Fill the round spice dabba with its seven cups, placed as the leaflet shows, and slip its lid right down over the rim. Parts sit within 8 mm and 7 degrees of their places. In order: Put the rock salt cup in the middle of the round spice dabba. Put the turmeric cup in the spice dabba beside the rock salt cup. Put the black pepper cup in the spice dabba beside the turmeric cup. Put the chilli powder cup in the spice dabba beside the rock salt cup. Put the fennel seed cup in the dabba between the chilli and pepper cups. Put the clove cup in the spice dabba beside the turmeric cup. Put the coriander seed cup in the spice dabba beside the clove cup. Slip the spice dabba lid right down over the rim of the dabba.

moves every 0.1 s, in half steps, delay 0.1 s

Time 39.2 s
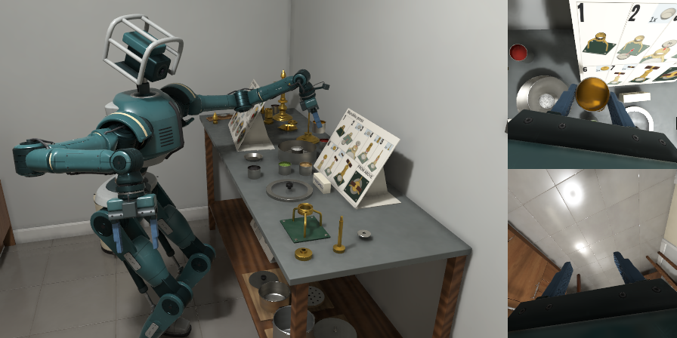C523 R432657488511594469599492510076e356615530 L569656729537593501503500400056e484635752

L486552592500472500500
L487554589500472500500
L488558586500474500500
L487560577500476500500
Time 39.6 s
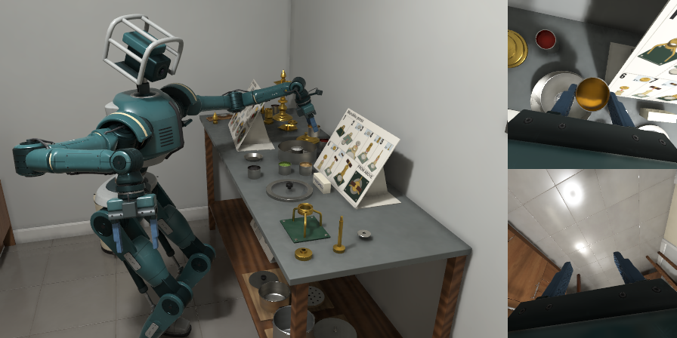C523 R432657488511594469599492510076e356615530 L566668749536593509524500403056e477639761

L490560565500480500500
L492552541500488500500
L496538518500494500500
L498520505
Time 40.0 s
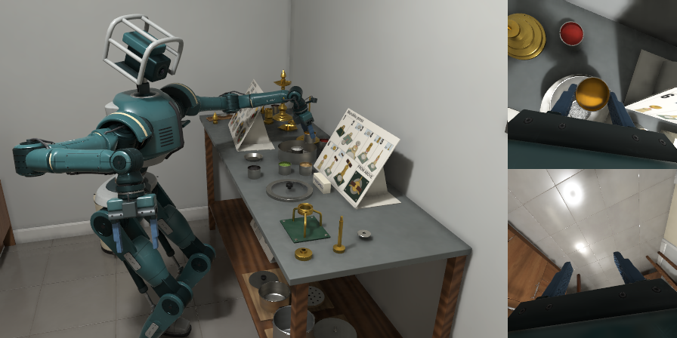C523 R432657488511594469599492510076e356615530 L564681763535593514538500407056e471642765

hold
hold
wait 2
L501500502
L502502504
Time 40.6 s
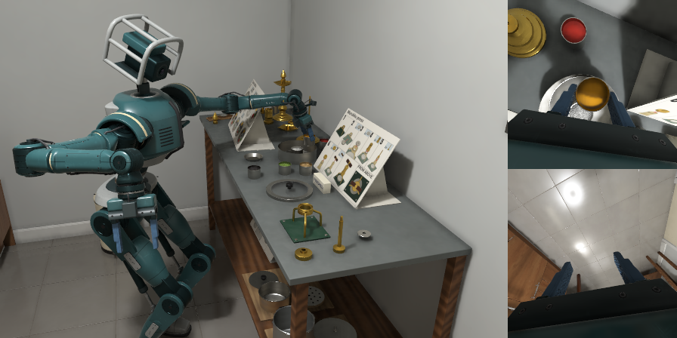C523 R432657488511594469599492510076e356615530 L564683764534593514539500408056e471642765

L502504504
L500508500
L500512500
L502510499
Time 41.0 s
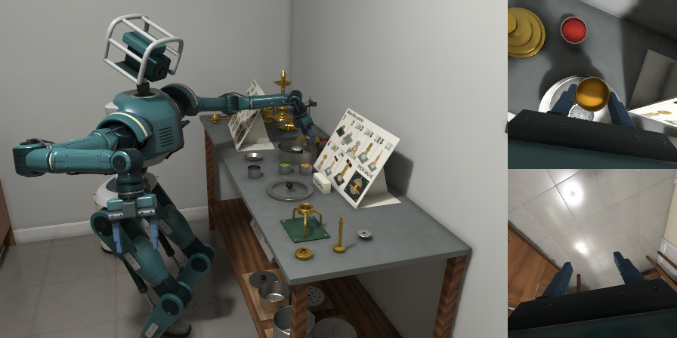C523 R432657488511594469599492510076e356615530 L564685764534593514539500408056e471643765

L503508501
L503508501
L500510500
L500510500
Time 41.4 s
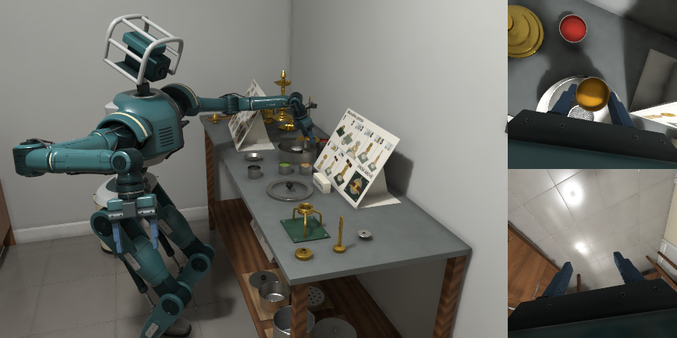C523 R432657488511594469599492510076e356615530 L564687764534593514539500408056e471643765

L500510500
L500510500
L500512500
L500512500
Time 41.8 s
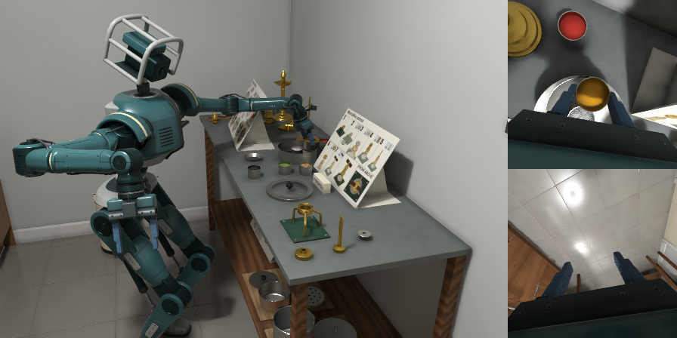C523 R432657488511594469599492510076e356615530 L564689764534593514539500408056e471644765

L499510498
L499510498
L500510500
L500510500
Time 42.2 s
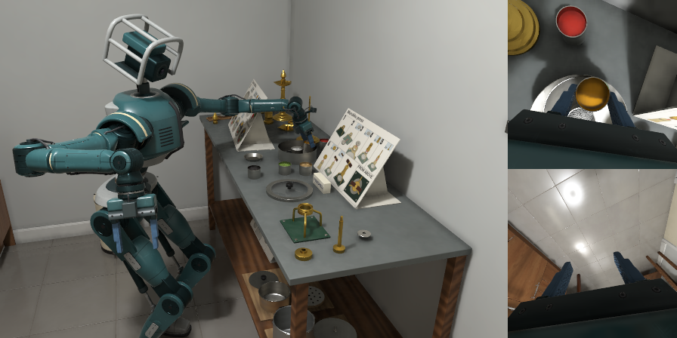C523 R432657488511594469599492510076e356615530 L564692764534593514539500408056e471645765

L500510500
L500512500
L500512500
L500510500
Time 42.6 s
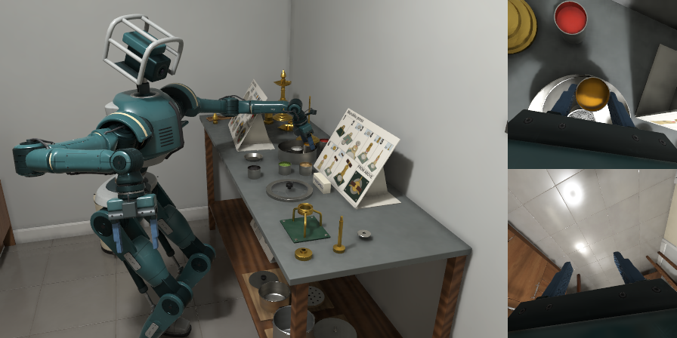C523 R432657488511594469599492510076e356615530 L564694764534593514539500408056e471646764

L500510500
L500510500
L500510500
L500508500
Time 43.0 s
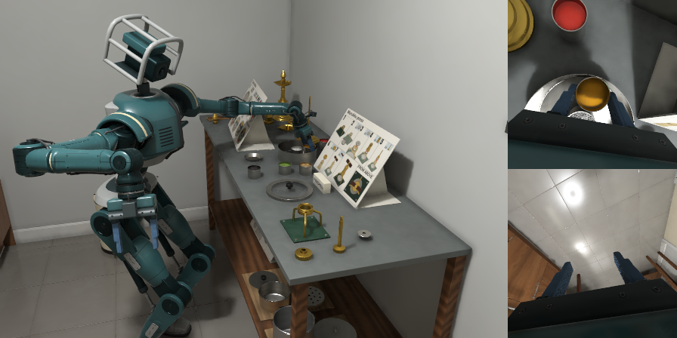C523 R432657488511594469599492510076e356615530 L564697764534593514539500408056e471646764

hold
L500502500
L500502500
L500502500
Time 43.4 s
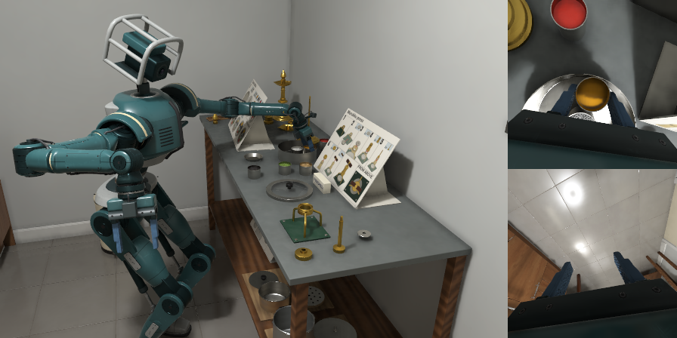C523 R432657488511594469599492510076e356615530 L564698764534593514539500408056e471647764

hold
hold
L500500500500500500510
L500500500500500500504
hold
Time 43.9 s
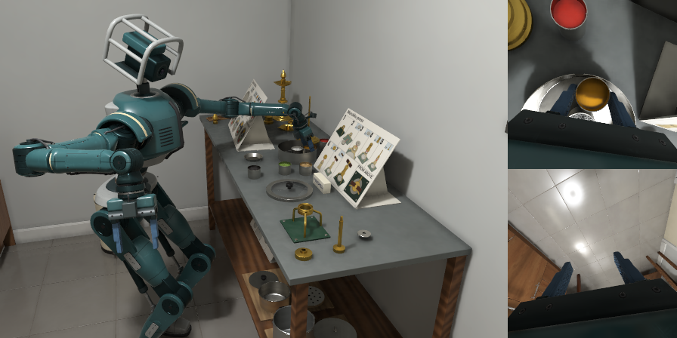C523 R432657488511594469599492510076e356615530 L564698764535593514539500408062e471647764

hold
hold
hold
L498480501
L497456499
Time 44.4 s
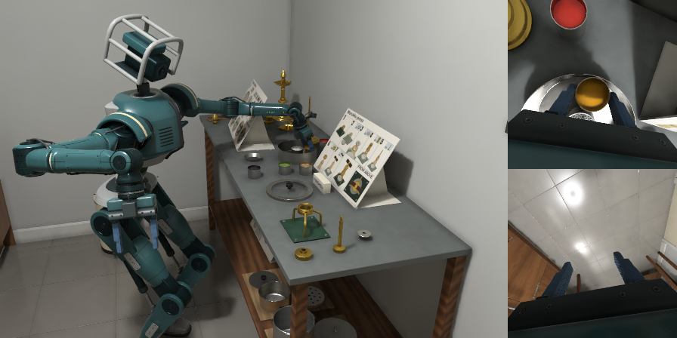C523 R432657488511594469599492510076e356615530 L564698764534593514539500408060e471647764

L490432490500504500500
L478422476501510502516
L454434457505518504500
L434458438506526506500
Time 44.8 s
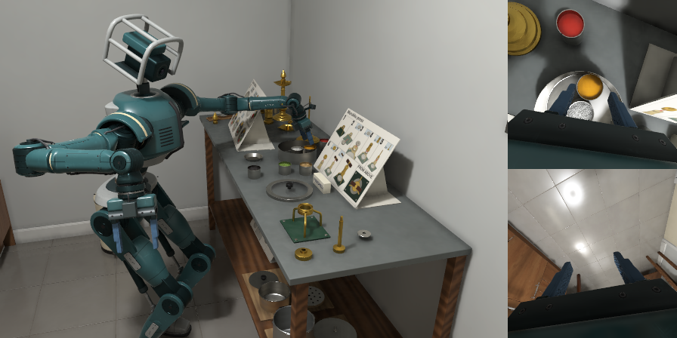C523 R432657488511594469599492510076e356615530 L562685762535593514536500407062e469643766

L425478429504530507500
L421490427504530507500
L421500425503532510500
L420506423501532511500
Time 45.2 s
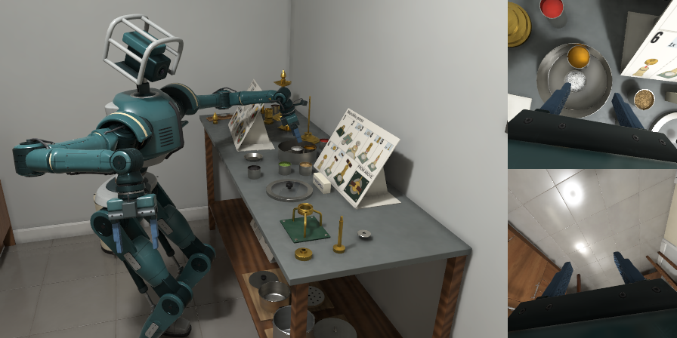C523 R432657488511594469599492510076e356615530 L547678747534594510515505401076e461638773

L420512423500532513500
L418514424500532516500
L418518424499532519500
L418520424500532521500
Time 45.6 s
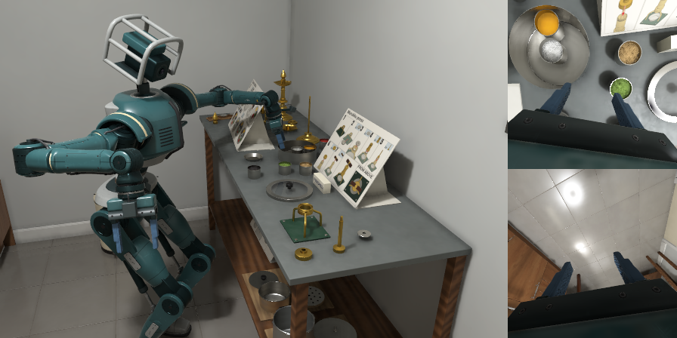C523 R432657488511594469599492510076e356615530 L529680730527596504491507401076e457636776

L418522424500532521500
L420522427501530522500
L424522432501530522500
L431520440502528520500
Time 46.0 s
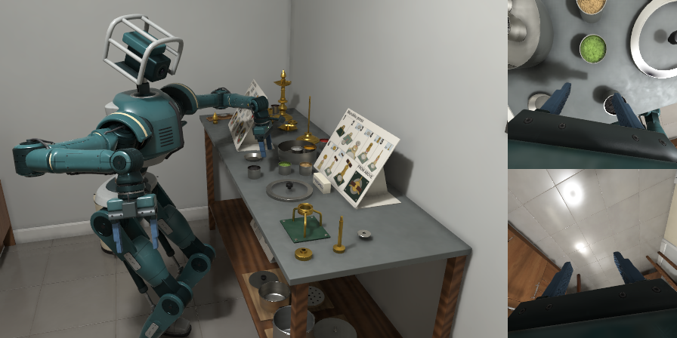C523 R432657488511594469599492510076e356615530 L511684714513599500467504406076e460640774

L447516453501520515500
L465510469501512511500
L483504486501506506500
hold
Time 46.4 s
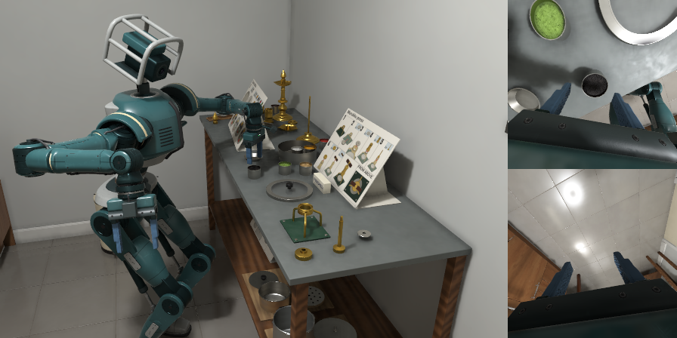C523 R432657488511594469599492510076e356615530 L500687704501600500452501412076e465644769

L500500500
hold
hold
L500514500
L500530500
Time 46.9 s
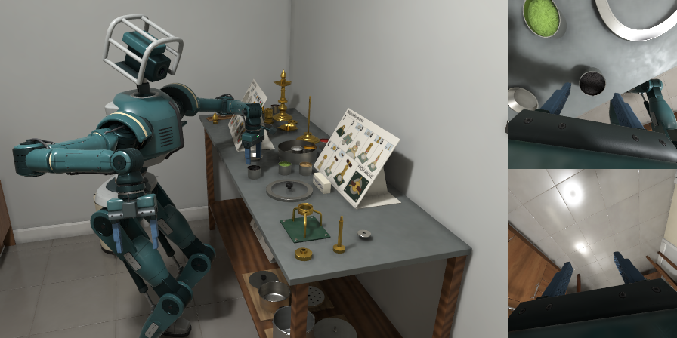C523 R432657488511594469599492510076e356615530 L499687703500600500451500413076e465645769

L498538501
L498538501500500500492
L499536503
L501528502
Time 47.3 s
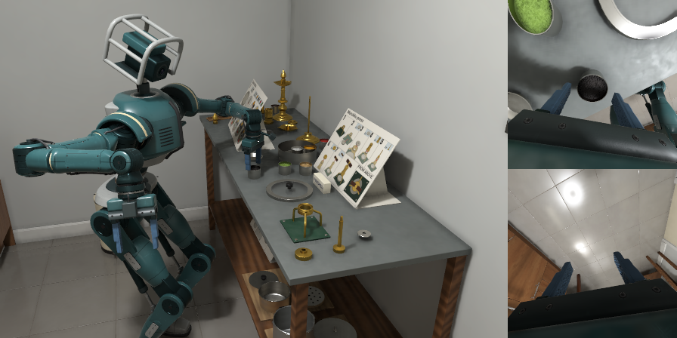C523 R432657488511594469599492510076e356615530 L499695703500600500451500413071e464647769

L500516500
hold
hold
L498500501500500500482
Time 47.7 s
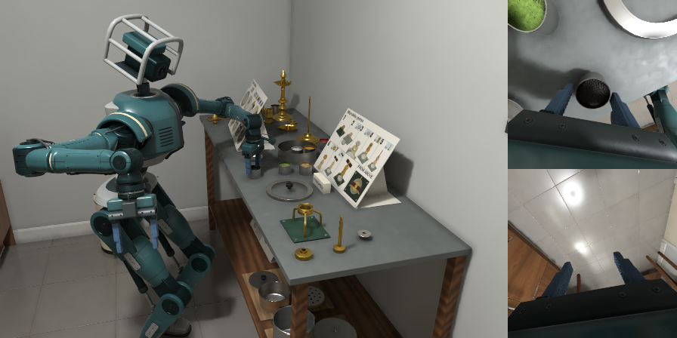C523 R432657488511594469599492510076e356615530 L499699703500600500451500413068e464648769

hold
hold
hold
hold
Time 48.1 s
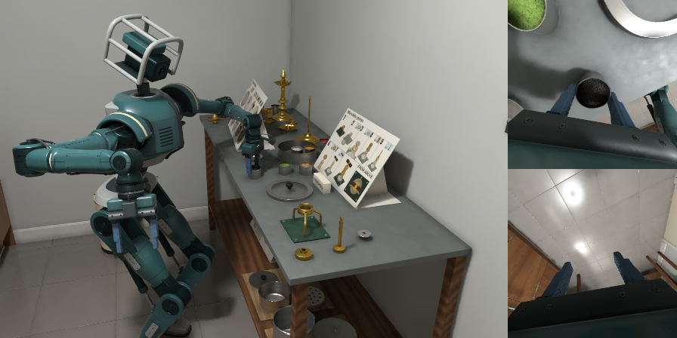C523 R432657488511594469599492510076e356615530 L499699704500600500451500413057e463648769

hold
L502480499500500500490
L503456501
L506432503500502500500
L512418509500504500500
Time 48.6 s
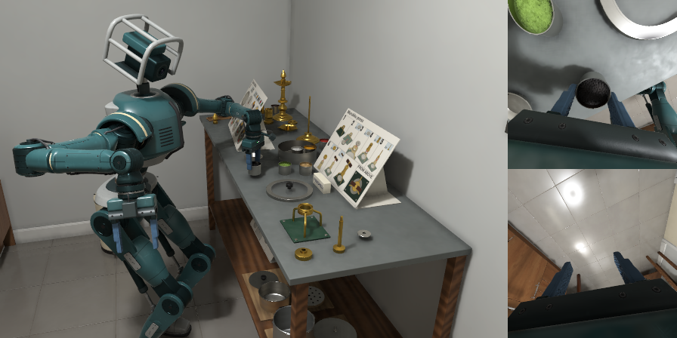C523 R432657488511594469599492510076e356615530 L499693704500600500451500413057e464646769

L531420524500510500500
L551432540500516500500
L567454552500520500500
L577474558500522500500
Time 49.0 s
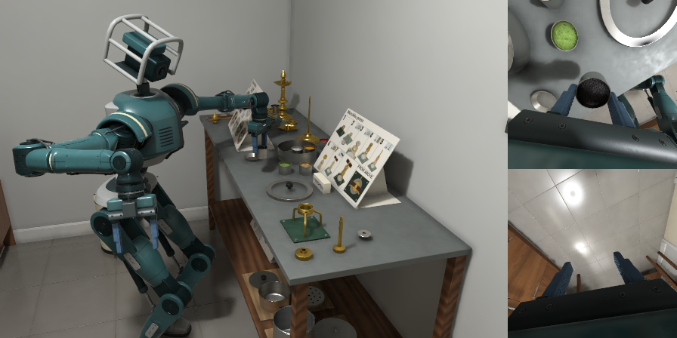C523 R432657488511594469599492510076e356615530 L507676710500600500443500418057e466642769

L582488563502524499500
L582494563501524497500
L583498562501524497500
L583500562501524497500
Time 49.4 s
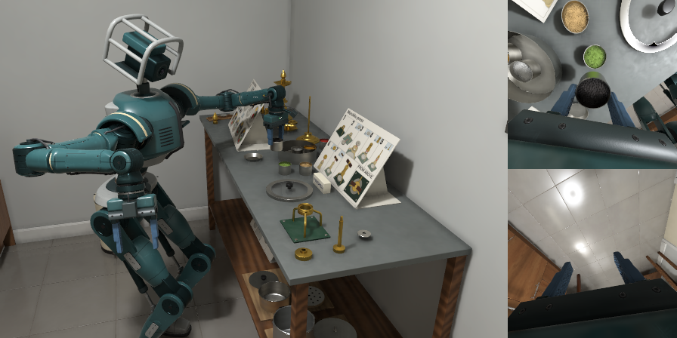C523 R432657488511594469599492510076e356615530 L525674724500600499430499429057e468640768

L583504562502524499500
L584506563502524499500
L583510562501524497500
L581512561501524497500
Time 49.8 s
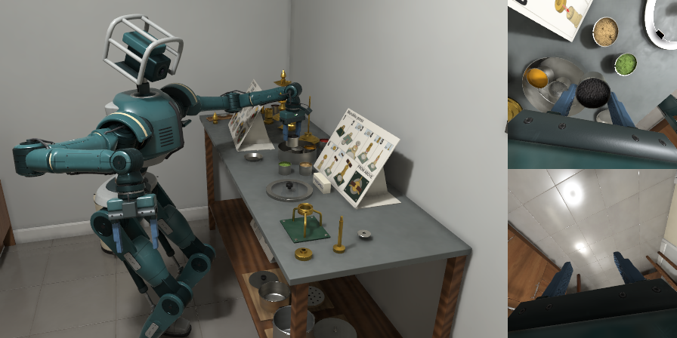C523 R432657488511594469599492510076e356615530 L543674738499600499418499443057e474640763

L577520558504522498500
L569526551504520498500
L545532533503514496500
L522532515
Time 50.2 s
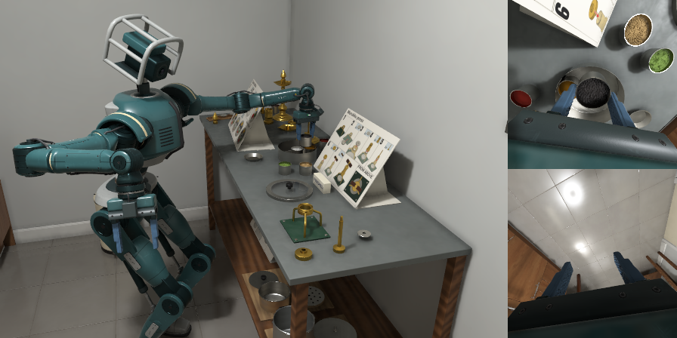C523 R432657488511594469599492510076e356615530 L558679749499600499410499457057e484637753

L508520507
hold
hold
hold
hold
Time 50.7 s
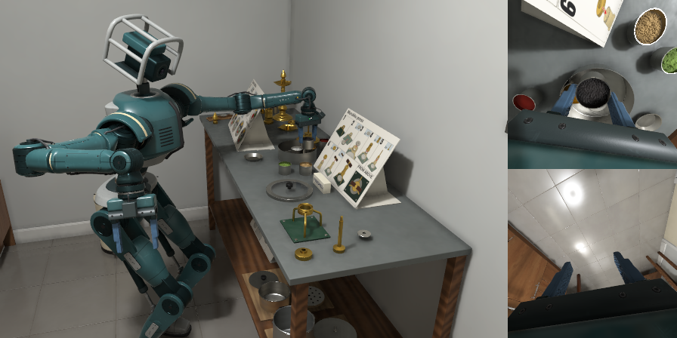C523 R432657488511594469599492510076e356615530 L560683751500600500409500458057e485638751

L499502498501502502500
L497508499501506502500
L499510498501506502500
L500512500
L500510500500502500500
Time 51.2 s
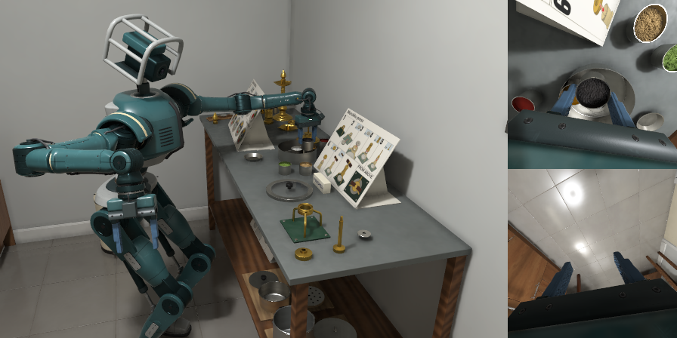C523 R432657488511594469599492510076e356615530 L559684751499600501408500461057e485638750

L500510500
L502508499
L501508497
L502510499
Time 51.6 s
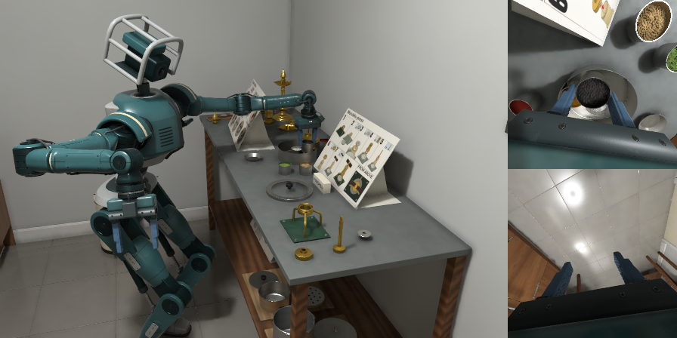C523 R432657488511594469599492510076e356615530 L559686750499600501408500461057e485639750

L500510500
L500510500
L500510500
L500512500
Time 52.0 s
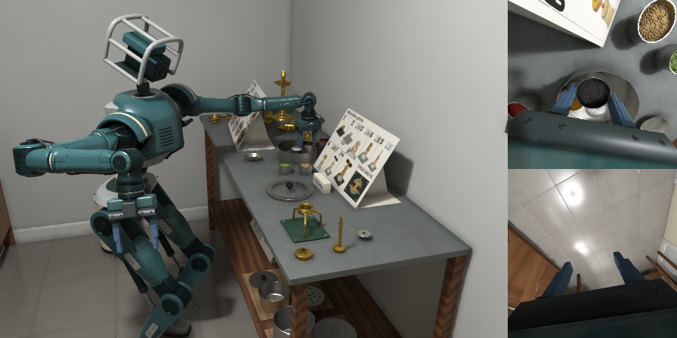C523 R432657488511594469599492510076e356615530 L560689750499600501408500461057e485640750

L500512500
L500510500
L500510500
L500510500
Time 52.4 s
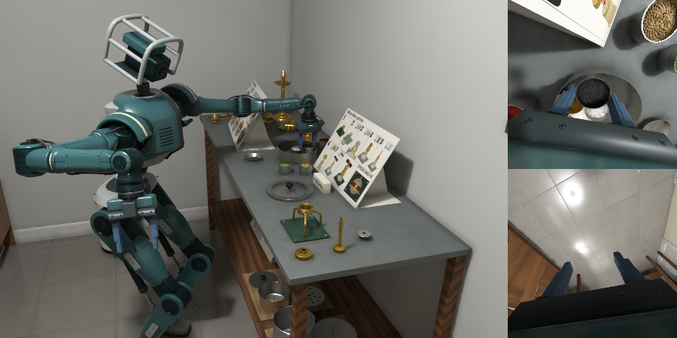C523 R432657488511594469599492510076e356615530 L560691750499600501408500462057e485641750

L500510500
L500510500
L500512500
L500512500
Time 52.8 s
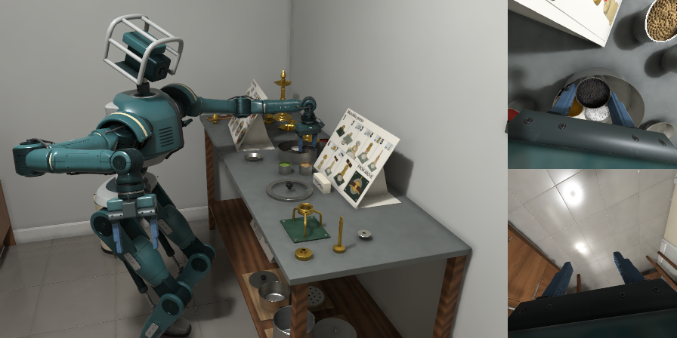C523 R432657488511594469599492510076e356615530 L560694750499600501408500461057e485642749

L500510500
L500510500
L499510498
L499510498
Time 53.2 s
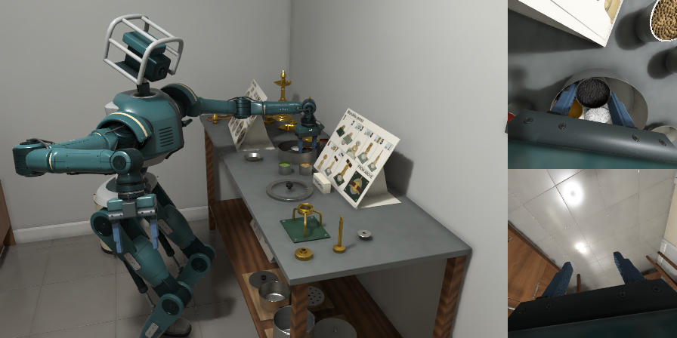C523 R432657488511594469599492510076e356615530 L560696750499600501408500461057e485643749

L500508500
L500506500
L500504500
L500502500
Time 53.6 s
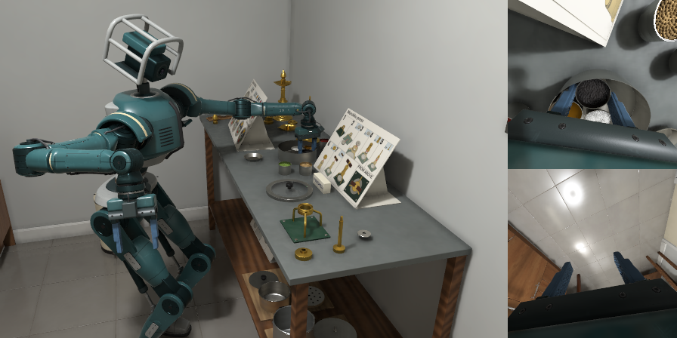C523 R432657488511594469599492510076e356615530 L560698750499600501408500461057e485644749

L500502500
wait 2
L500502500500500500510
L500502500500500500504
L500492500
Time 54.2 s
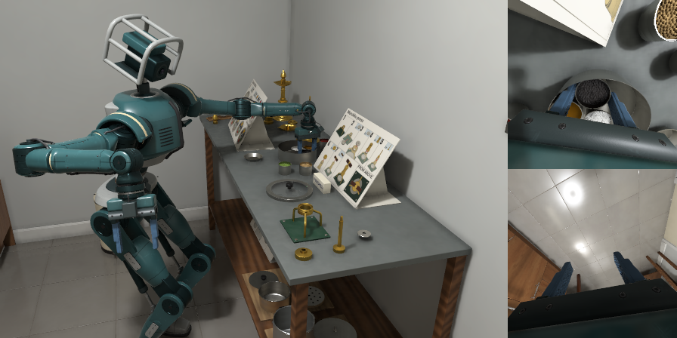C523 R432657488511594469599492510076e356615530 L559699750499600501408500462063e485644749

L500472500
L498448496500498500500
L492426489497494499500
L483418473495488496515
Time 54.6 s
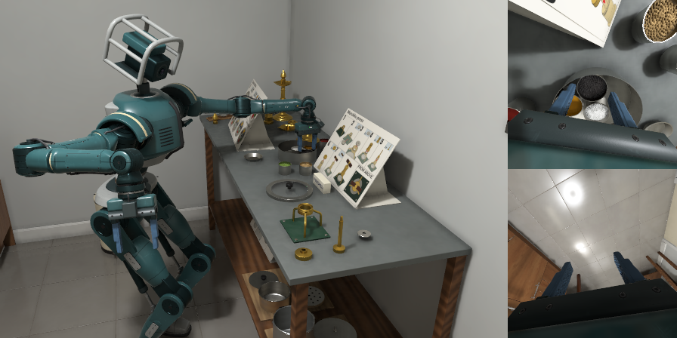C523 R432657488511594469599492510076e356615530 L559691749499600500408500460061e485642750

L467432447493480492500
L453452430492472489500
L446470422492468489500
L446482418492468489500
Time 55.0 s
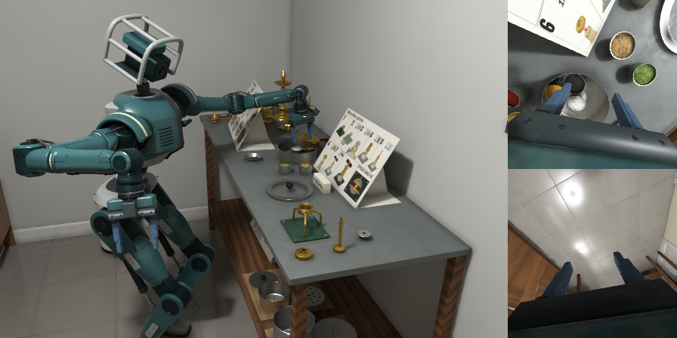C523 R432657488511594469599492510076e356615530 L551677737508600496416504445076e479640758

L448488417491468487500
L446492418492468486500
L446496418492466486500
L448498421494468485500
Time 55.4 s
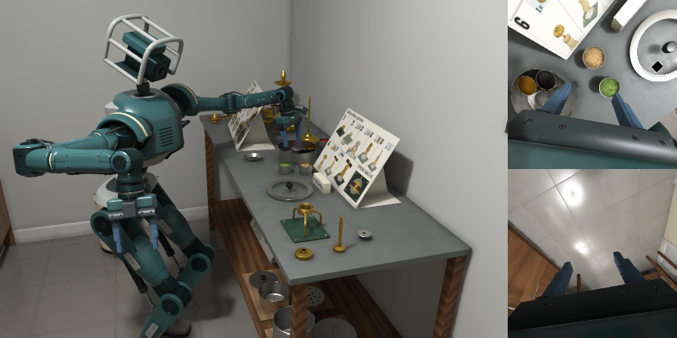C523 R432657488511594469599492510076e356615530 L540674719520598495433510427076e472642765

L451500426495470487500
L458500436496474488500
L470500453498480492500
L482500471500488496500
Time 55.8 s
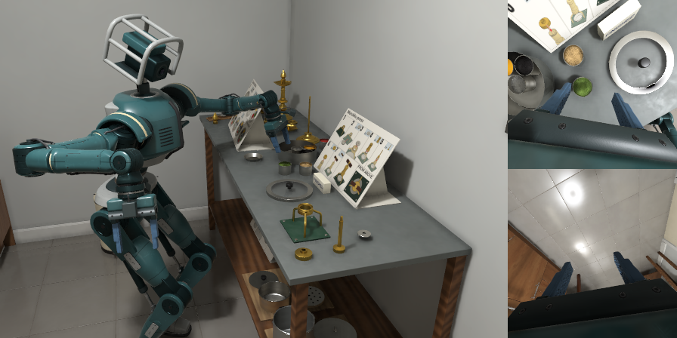C523 R432657488511594469599492510076e356615530 L530674704531595498451514414076e472644764

L493502488499496498500
hold
hold
hold
B503500496
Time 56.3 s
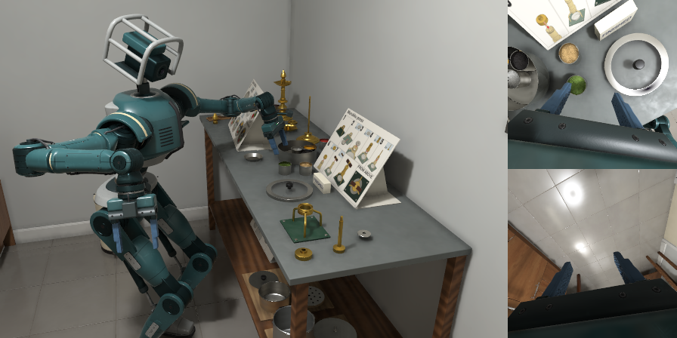C523 R432657488511594469599492510076e356615530 L529674702532595498454514412076e473645763

B511499484
B523498466
B534497450
B541496442
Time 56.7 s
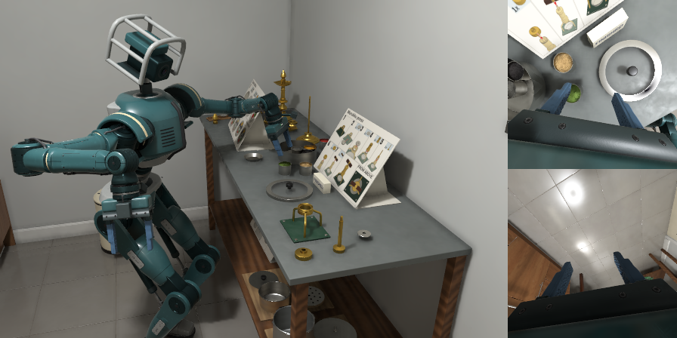C523 R428657485510594468600492505076e354615530 L535674694532595497450514415076e483645757

L500500500 B541495441
B537495447
B527497460
B515499478
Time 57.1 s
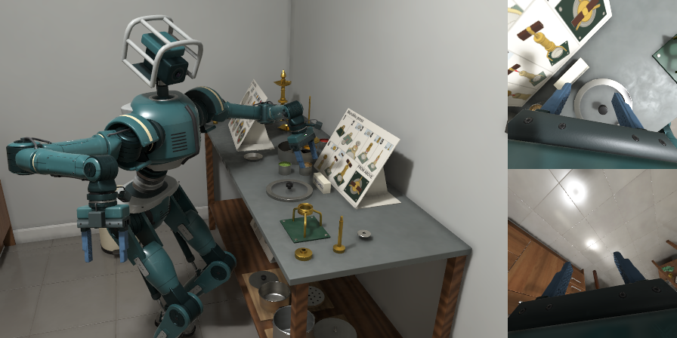C523 R415657475504594467599492488076e349615533 L556674662531595491436514425076e515645734

hold
hold
hold
hold
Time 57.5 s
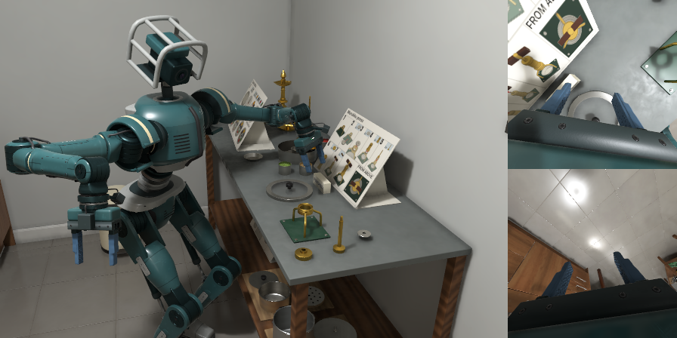C523 R411657473503594467598492484076e348615533 L560674655531595490433514427076e522645728

hold
hold
L495500521500494500500
L493500545500486500500
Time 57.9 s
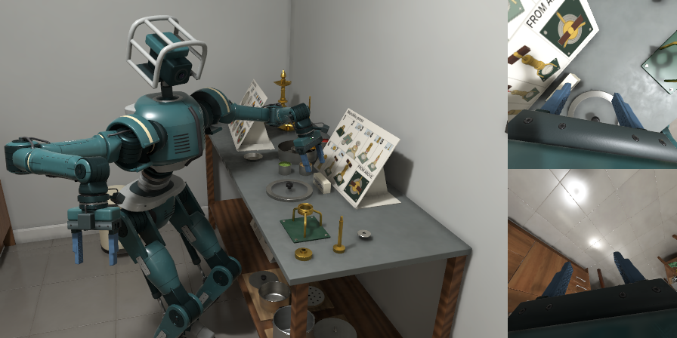C523 R411657473502594467598492484076e348615533 L560674655531595490433514427076e522645728

L490498573499476501500
L486498593499470501500
L489500604499468501500
L493502609499468501500
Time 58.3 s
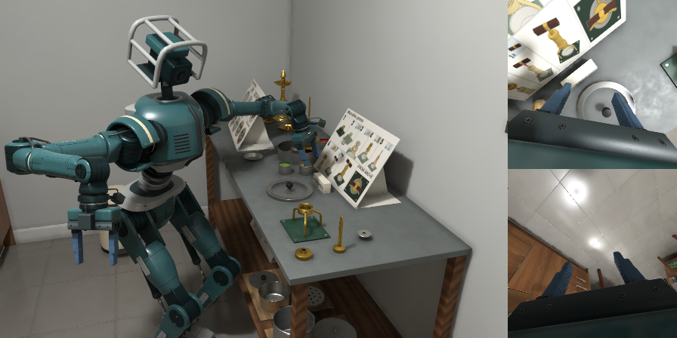C523 R411657473502594467598492484076e348615533 L557674673532595495448513415076e514639741

L499504609499468501500
L506504608499468501500
L511506608497470500500
L514508608497470500500
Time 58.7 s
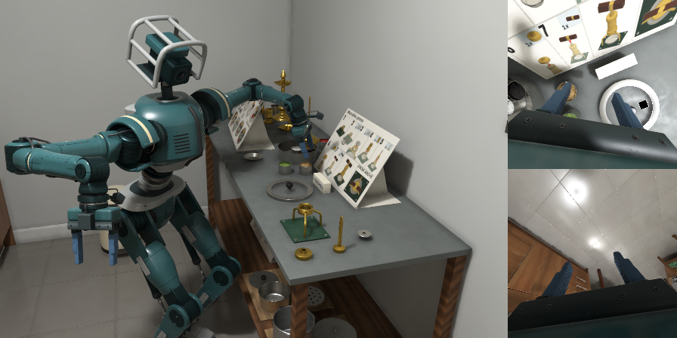C523 R411657473502594467598492484076e348615533 L558674696532595502470512405076e497623755

L519510607497470500500e446454518
L521512607496472498500
L526512605496472498500
L527512604497472497500
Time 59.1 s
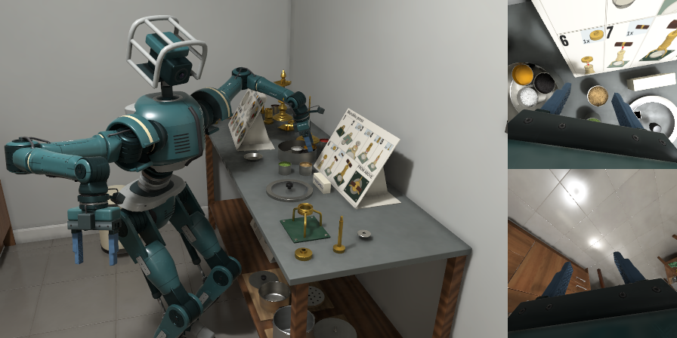C523 R411657473503594467598492484076e348615533 L562677720532595506492509401076e485611759

L529514603497472497500
L531514603497472497500
L534514603497474497500
L536516601497474497500
